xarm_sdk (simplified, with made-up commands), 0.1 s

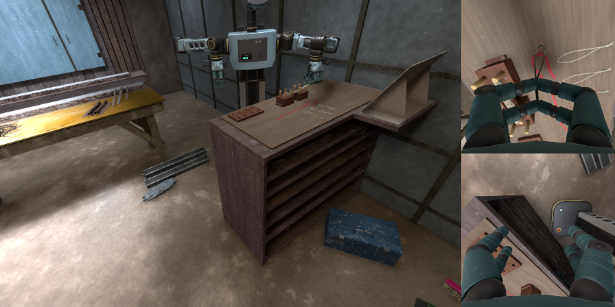R 399 -215 1028, 0 0 -100, -100 0 0, 89, tips 18 -53 131, 19 53 131, -19 53 131, -19 -53 131. L 444 328 995, 0 0 -100, 95 32 1, 0, tips 19 3 110, 19 -6 110, -19 -4 110, -19 5 110. Base. Camera 1682 -66 1403, -82 -8 -57, -4 100 -8
right.set_servo_cartesian([398.5, -214.8, 1028.4, 179.9, -0.1, -89.8])
right.set_gripper_position(680)
right.move_thumb(18.4, -52.7, 131.3)
right.move_index(18.6, 52.8, 131.4)
right.move_middle(-18.6, 52.8, 131.4)
right.move_ring(-18.6, -52.8, 131.0)
left.set_servo_cartesian([444.2, 328.4, 994.5, 179.7, -0.2, 108.5])
left.set_gripper_position(0)
left.move_thumb(18.6, 3.1, 109.8)
left.move_index(18.6, -6.1, 110.0)
left.move_middle(-18.6, -4.2, 109.9)
left.move_ring(-18.6, 5.2, 110.0)
base.move(0.0, 0.0, 0.0)

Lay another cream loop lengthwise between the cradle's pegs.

right.set_servo_cartesian([398.5, -215.0, 1028.3, 179.9, 0.0, -89.8])
right.set_gripper_position(681)
right.move_thumb(18.4, -52.6, 131.3)
right.move_index(18.6, 52.6, 131.2)
right.move_middle(-18.6, 53.2, 131.4)
right.move_ring(-18.6, -53.3, 131.4)
left.set_servo_cartesian([421.1, 275.6, 991.7, 180.2, -0.1, 117.4])
left.move_thumb(18.6, -12.0, 95.3)
left.move_index(18.6, 15.1, 87.4)
left.move_middle(-18.6, 17.0, 87.4)
left.move_ring(-18.6, -16.0, 87.3)
base.move(0.1, 0.0, 0.0)
